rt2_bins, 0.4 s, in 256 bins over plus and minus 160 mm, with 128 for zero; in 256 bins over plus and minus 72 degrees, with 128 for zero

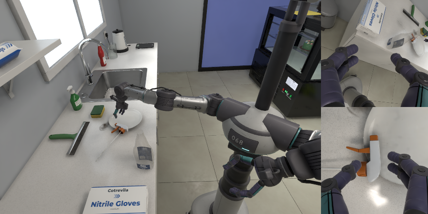R 304 -576 105, 15 -27 -95, -95 -29 -7, 30, tips 0 -21 96, 8 20 97, -8 20 97. L 405 73 329, 40 -68 -62, -48 -73 48, 37, tips 0 25 96, 8 -24 97, -8 -24 97. Camera 667 133 698, -56 -58 -59, -70 71 -5

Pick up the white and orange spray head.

0 132 122 108 127 129 128 185 128 131 128 128 126 128 128 126 128 128 128 128 128 128 128 139 128 128 128 128 128 128 128 128 128
